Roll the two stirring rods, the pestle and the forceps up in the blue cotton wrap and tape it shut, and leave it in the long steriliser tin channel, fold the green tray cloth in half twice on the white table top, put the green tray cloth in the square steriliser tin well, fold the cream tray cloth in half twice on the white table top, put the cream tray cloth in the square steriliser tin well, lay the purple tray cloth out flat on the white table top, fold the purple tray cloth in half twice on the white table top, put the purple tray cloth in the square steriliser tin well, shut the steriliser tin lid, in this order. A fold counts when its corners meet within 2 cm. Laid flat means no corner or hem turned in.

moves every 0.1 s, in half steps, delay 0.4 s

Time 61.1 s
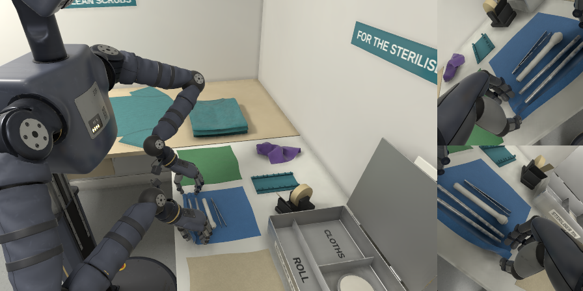C534 R478682400500600500595500531024t515527624i521566626m504566626r488567622l472569609e421635318 L469682451500600500400500497035t515479624i521428626m504428626r487428622l473426609e471604520

L500504500
hold
Rt500503501i500494500m500495500r500495500l500495500 Lt500497501i500505500m500505500r500504500l500503500
Lt500496501i500506500r500505500l500504500
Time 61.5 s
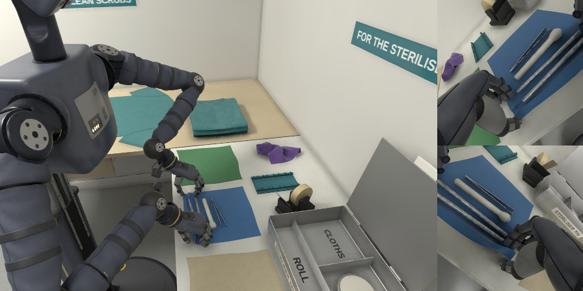C534 R478684400500600500595500531024t515527624i521566626m504566626r488567622l472569609e420635318 L469684451500600500400500497035t515479624i521428626m504428626r487428622l473426609e471605519

Rt500504500i500493499m500494499r500495500l500494500 Li500506500m500506500r500505500
Rt500506500i500493500m500494500r500494500l501494500 Lt500494500i500506500m500506500r500505500l500505500
Rt500506500i500494500m500495500r500495500l501494500 Lt500494500i500506500m500506500r500505500l500505500
Rt500505500i500494500m500495500r500494500l500494500 L500504502t500493500i500507500m500506500r500505500l500505500
R500502500t500506500i500493499m500495500r500494500l500494500 Lt500493500i500507500m500506500r500505500l500505500
Rt500506500i500493499m500495500r500494500l500494500 Lt500493499i500507499m500506499r500505500l500506500
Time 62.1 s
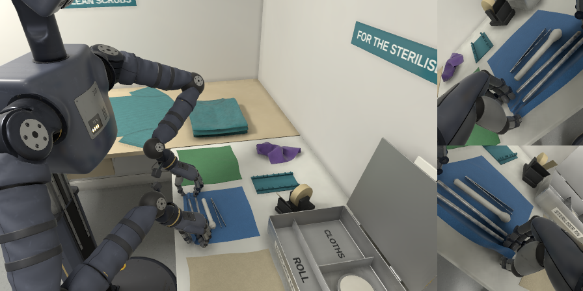C534 R478684400500600500595500531016t515530625i521561626m504562625r488562622l472564609e420635318 L469684451500600500400500497028t515476625i521433626m504433626r487432622l473429609e471606519

Rt500506500i500494499m500495500r500494500l500494500 Lt500492499i500507499m500506499r500505500l500506500
Rt500507500i499495499m500495500r500494500l500495500 Lt500493500i500507500m500505500r500505500l500506500
Rt500508499m500495500 Lt500494500m500504500r500505500l500506500
Rt500509499m500495500 Lt500494500i500506499m500504500r500505500l500506500
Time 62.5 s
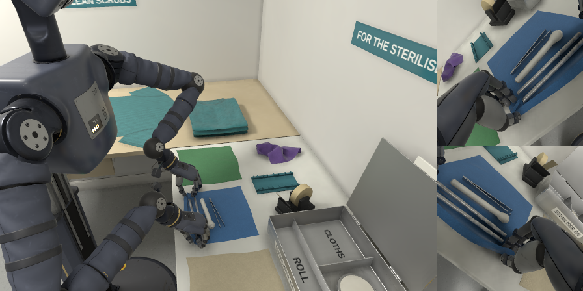C534 R478684400500600500595500531003t515536625i522554626m504555625r488555622l472556609e420635318 L469684451500600500400500497015t515471625i521440626m504441626r487438622l472435610e471606519

Rt501509497i499495498m500498498 Lt500493499i500506498m500505500r500505500l500506500
Rt501514496i499491497m500495498 Lt500492499m500505500r500505500l500506500
Rt501516495 Lt500491499r500506500
Rm500495498 Lt501494498i500503499m500501499r500504500l501503499
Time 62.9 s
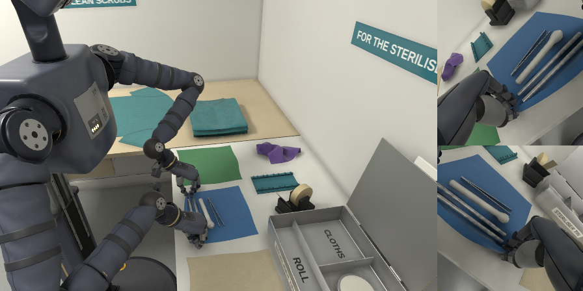C534 R477684400500600500595500531000t515539626i521551626m504550626r487548622l472550610e420635318 L469684451500600500400500497001t515464625i521447626m504447625r487445622l472443610e471605519

Lt501489496i499506498m500502498
Lt501486495i499508497m500503498
hold
hold
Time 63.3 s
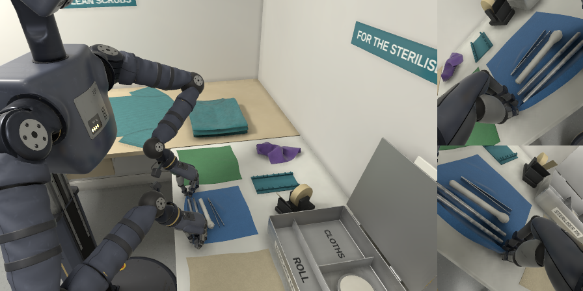C534 R477684400500600500595500531000t515539626i521551626m504549626r488547622l472549610e420635318 L468684451500600500400500497000t514462626i521449626m504451626r487451622l472450610e471605519

hold
hold
hold
hold
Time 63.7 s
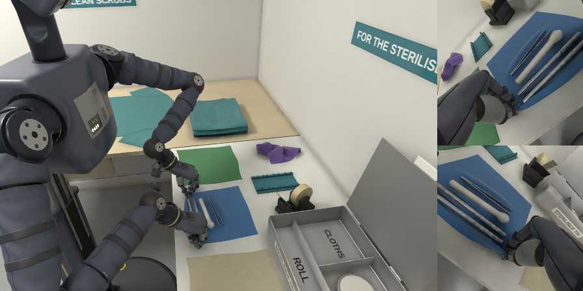C534 R477684400500600500595500531000t515539626i521551626m503549626r488547622l472549610e420635318 L468684451500600500400500497000t514461625i521449626m504451625r487453622l473451609e471605519

hold
hold
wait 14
R502498500 L504498502
R504492500 L506492503
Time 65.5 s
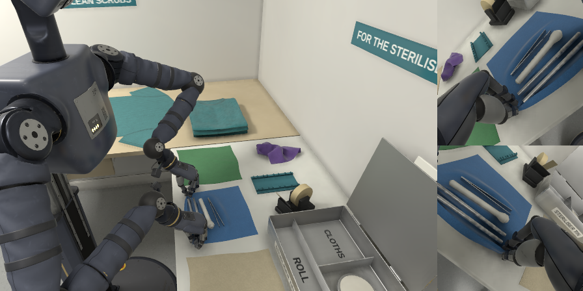C534 R477684400500600500595500531000t515539626i521551626m503549626r488547622l472549610e420635318 L468684451500600500400500497000t514461625i521449626m504451625r487453622l473451609e471605519

R508486501 L506486501
R508486501500500502500 L506484501500500502500
R506488501498500504500 L506488501498500504500
R508492501 L508492501498500504500
R510494503498500504500 L508494501500500504500
R510494501499500506500 L508496501501500506500
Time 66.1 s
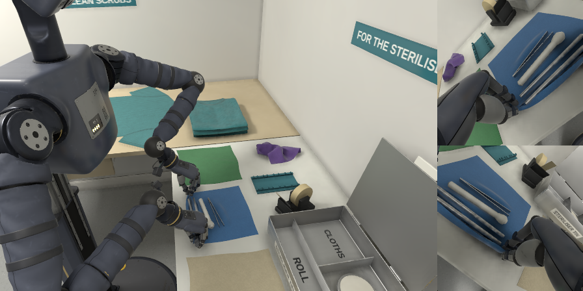C534 R478683400500600500595500531000t515539626i521551626m503549626r488547622l472549610e421635318 L470683451500600500400500496000t514461625i521449626m504451625r487453622l473451609e471604520

R508494501498500504500 L508496501501500506500e504486504
R508496501498500504500 L508494501500500504500e507482505
R508494503498500504500 L508494501498500504500
R508494501498500504500 L508494503499500506500
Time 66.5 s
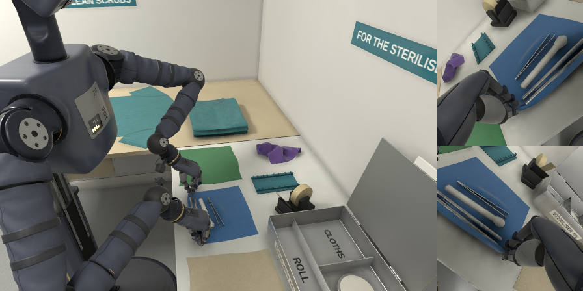C534 R480681400497600499595503531000t515539626i521551626m503549626r488547622l472549610e423635319 L471681451497600500400497497000t514461625i521449626m504451625r487453622l473451609e471602521

R508496501499500506500 L508496503501500506500
R508496501498500504500 L508496501500500504500
R504496502498500502500
L500498500
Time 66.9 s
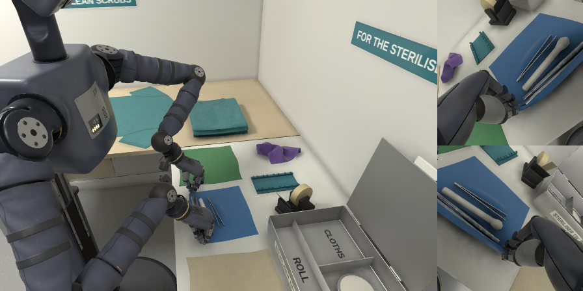C534 R482679400493600498595507531000t515539626i521551626m503549626r488547622l472549610e426635321 L473679451493600500400493497000t514461625i521449626m504451625r487453622l473451609e472599522

hold
hold
hold
hold
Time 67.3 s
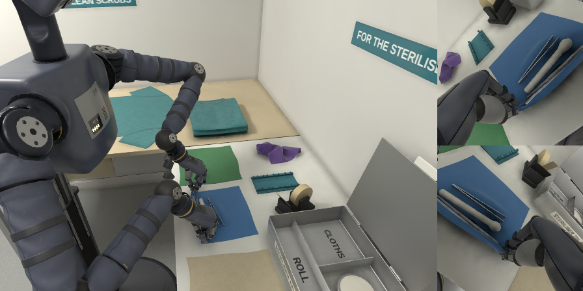C534 R483679401490599497595510531000t515539626i521551626m503548626r488547622l472549610e429634322 L474679452490599500401490497000t514461625i521449626m504451625r487453622l473451609e472597523

hold
hold
hold
hold
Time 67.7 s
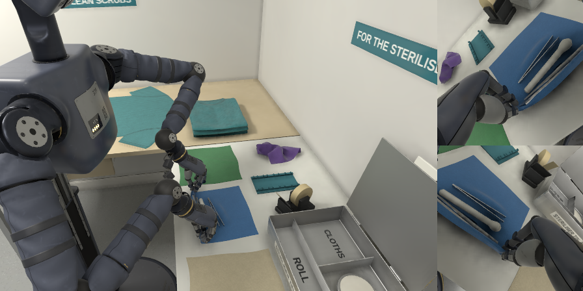C534 R483678401490599497595510531000t515539626i521551626m503548626r488547622l472549610e429634322 L474679452490599500401490497000t514461625i521449626m504451625r487453622l473451609e472597523

hold
hold
hold
hold
hold
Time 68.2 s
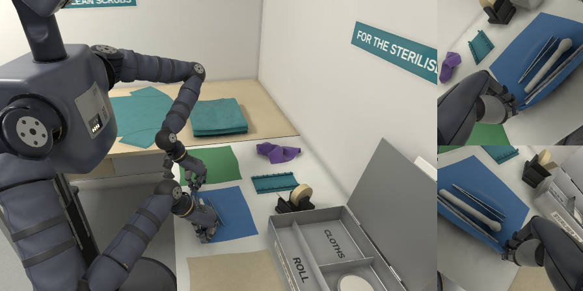C534 R483679401490599497595511531000t515539626i521551626m503548626r488547622l472549610e429634322 L474679452490599500401490497000t514461625i521449626m504451625r487453622l473451609e472597523

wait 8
R502500500498500502500 L502498502500500504500
R504498500499500506500 L504496502499500508500
R506496501499500508500 L506496501499500512500
R508496501497500510500 L506496501499500514500
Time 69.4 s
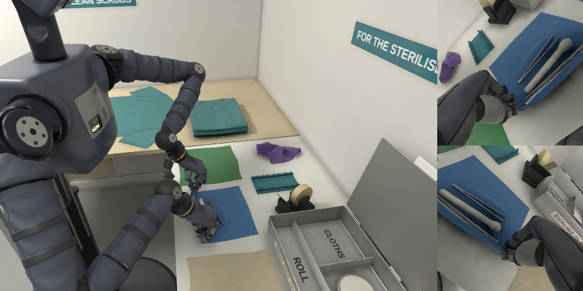C534 R483679401490599497595511531000t515539626i521551626m503548626r488547622l472549610e429634322 L474679452490599500401490497000t514461625i521449626m504451625r487453622l473451609e472597523

R508496501495500511500 L506494501499500512500
R506494501497500508500 L506494501499500512500
R506494501497500508500 L506494501499500512500
R506496501497500510500 L506494501499500512500
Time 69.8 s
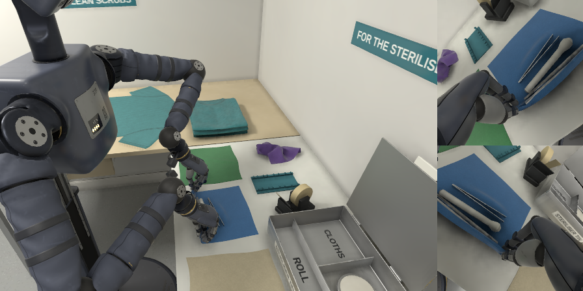C534 R484678401485599496594515531000t515539626i521551626m503548626r488547622l472549610e431634323 L475678452483598500402483497000t514461625i521449626m504451625r487453622l473451609e472595524

R506496501497500510500 L506494501499500512500
R506496499497500508500 L506494501499500514500e506480497
R506496501497500508500 L504496504499500514500
R506496501497500510500 L506494501499500512500
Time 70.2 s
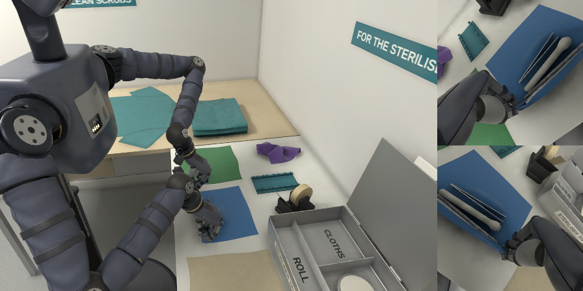C534 R485677401478597493592523530000t515540626i521551626m503548626r488547622l472549610e435634325 L476677452473596499404473497000t514461625i521449626m504451625r487453622l473451609e472592526

R506496501497500510500 L506494501499500512500
R506496501495500511500 L506494503501500512500
R506496499495500509500 L506496501499500512500
R506496499497500508500 L506496499499500512500
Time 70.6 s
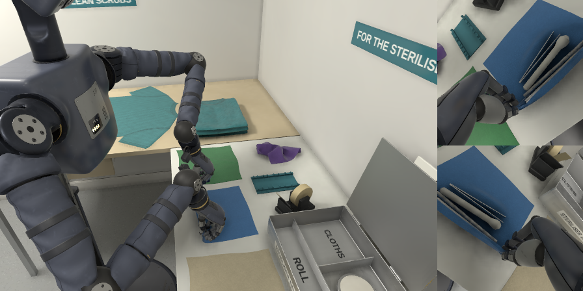C534 R486676401471595491591531529000t515540626i521551626m503548626r488547622l472549610e438633328 L476676453464593499407464497000t514461625i521449626m504451625r487453622l473451609e473588526

R504498502499500508500 L506496501499500512500
R504498502499500506500 L504494502499500510500
R502498500498500504500
hold
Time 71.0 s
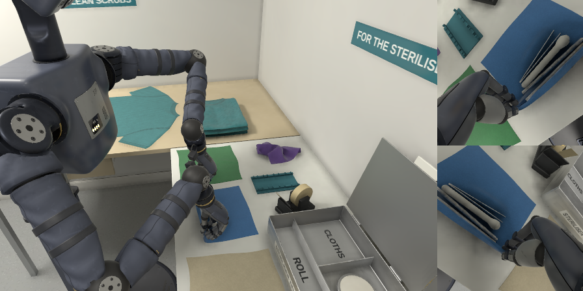C534 R487675401464592488588538528000t515540626i521551626m503548626r488547622l472549610e442632330 L478675453455589498411455497000t514461625i521449626m504451625r487453622l473451609e473586526

hold
R500500500
hold
hold
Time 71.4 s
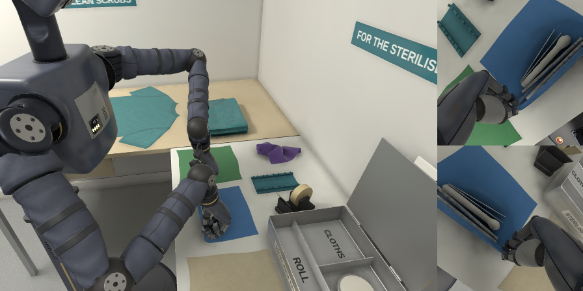C534 R488675401460591487586542528000t515540626i521551626m503548626r488547622l472549610e444632332 L478674453450587498413450497000t514461625i521448626m504451625r487453622l473451609e473585527

hold
hold
hold
hold
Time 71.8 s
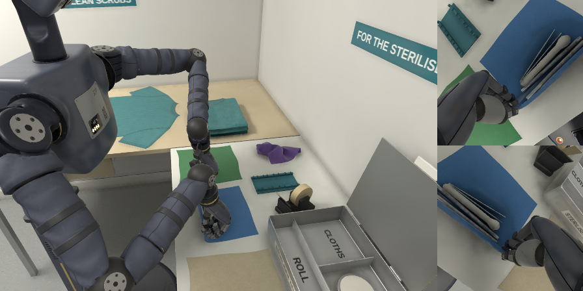C534 R488675401460591487586542528000t515540626i521551626m503548626r488547622l472549610e444632332 L478674453450587498413450497000t514461625i521448626m504451625r487453622l473451609e473585527

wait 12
R504500502498500502500 L504500502500500504500
R510500501 L510502503501500508500
R516502502498500504500 L515502505499500512500
R516502502498500504500 L516502502499500512500
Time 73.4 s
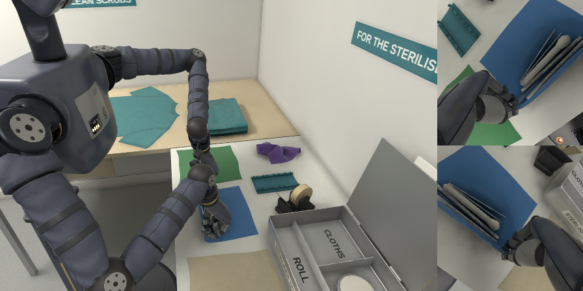C534 R488675401460591487586542528000t515540626i521551626m503548626r488547622l472549610e444632332 L478674453450587498413450497000t514461625i521448626m504451625r487453622l473451609e473585527

R516502502498500504500 L516502502499500512500
R516502502498500504500 L517502504499500512500
R516500502498500504500 L517502504499500512500
R517500504498500504500 L514502503499500512500e507494491
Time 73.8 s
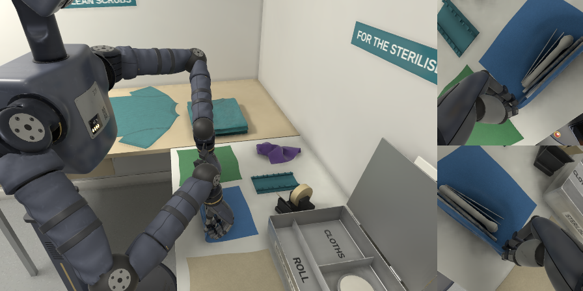C534 R490675402457589486585545527000t515540626i521551626m503548626r488547622l472549610e446632334 L480674454445583498417444497000t514461625i521448626m504451625r487453622l473451609e474585526

R515502505498500504500 L514500503499500510500
R510502503 L512500503499500508500
R506500501500500502500
L500500500
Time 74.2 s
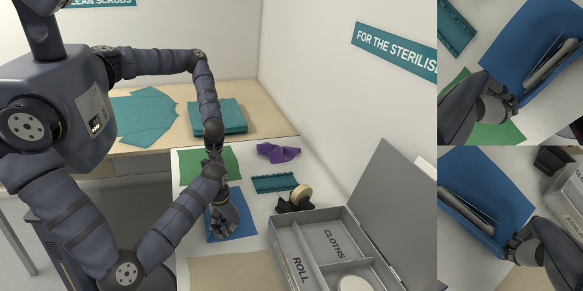C534 R494675402455588485584548527000t515540626i521551626m503548626r488547622l472549610e449631337 L484674454437578498423437497000t514461625i521449626m504451625r487453622l473451609e475585525

hold
hold
hold
hold
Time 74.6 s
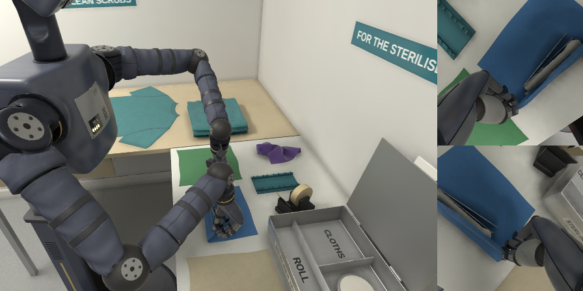C534 R496676403452587485582550527000t515540626i521551626m503548626r488547622l472549610e451630339 L485674455433574497426433497000t514461625i521449626m504451625r487453622l473451609e475584524

hold
hold
hold
hold
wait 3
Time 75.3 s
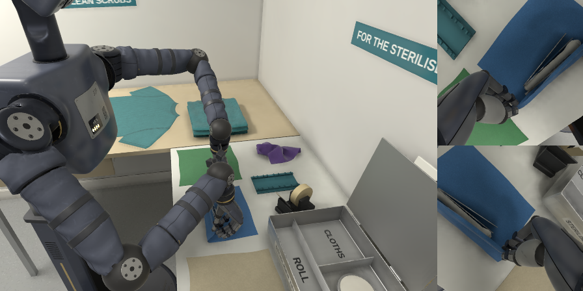C534 R496676403453587485582550527000t515540626i521551626m503548626r488547622l472549610e451630339 L485674454433574497426433497000t514461625i521449626m504451625r487453622l473451609e475584523

hold
hold
hold
hold
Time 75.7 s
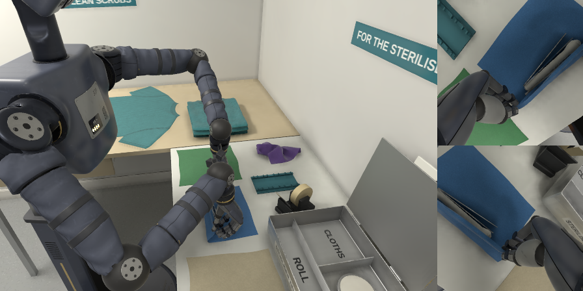C534 R496676403453587485582550527000t515540626i521551626m503548626r488547622l472549610e451630339 L486674454433574497426433497000t514461625i521449626m504451625r487453622l473451609e475584524

hold
hold
hold
hold
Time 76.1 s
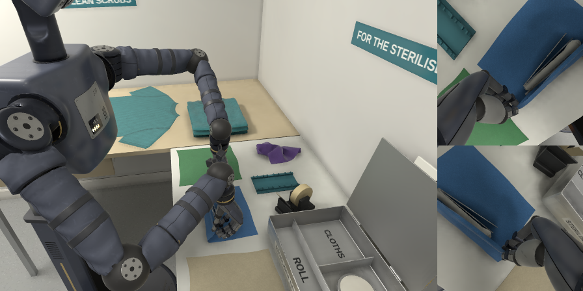C534 R496676403453587485582550527000t515540626i521551626m503548626r488547622l472549610e451630339 L486674454433574497426433497000t514461625i521449626m504451625r487453622l473451609e475584524

hold
R504500500500500498500 L504502502502500496500
R508502501 L508502501501500492500
R510504501502500496500 L510502501501500492500
R510502501e504496496 L510504503501500490500
R510502501502500496500e506494497 L510504503501500488500
R512502503502500496500 L510504503499500488500
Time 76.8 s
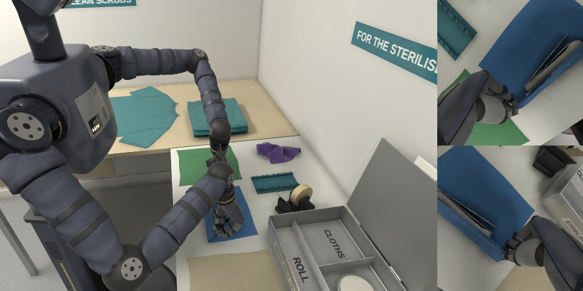C534 R496676403453587485583549527000t515540626i521551626m503548626r488547622l472549610e451630339 L486675455435576498424435497000t514461625i521449626m504451625r487453622l473451609e476584523

R510504501502500496500 L512504501499500490500
R510504501502500496500 L510504501501500490500
R508504501502500496500 L510504503501500490500
R508502501502500496500 L508506503501500492500
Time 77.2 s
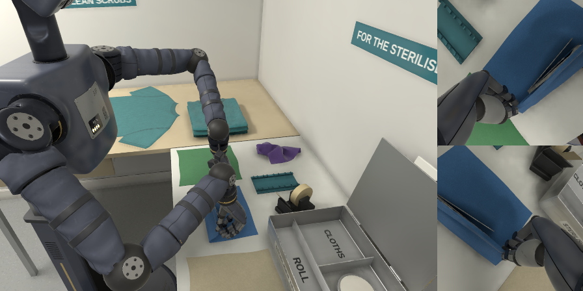C534 R499677403456589486584547527000t515540626i521551626m503548626r488547622l472549610e452629339 L489676455441581498419441497000t514461625i521449626m504451625r487453622l473451609e475584524

R506502501 L506506501501500492500
R506502501500500496500 L504504500499500492500
R506502501502500496500 L504504502499500492500
R504504502 L504504502501500492500
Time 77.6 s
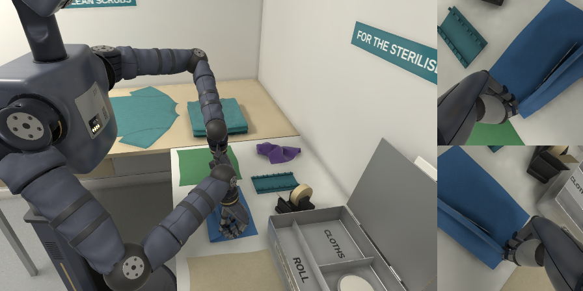C534 R501677403458590487586544528000t515540626i521551626m503548626r488547622l472549610e452629339 L492677456447585498415447497000t514461625i521449626m504451625r487453622l473451609e475584524

R504504500500500498500 L504504502501500494500
R506502501500500496500 L504504502499500494500
R506502501 L506504501499500494500
R506504501502500498500 L504504502501500494500
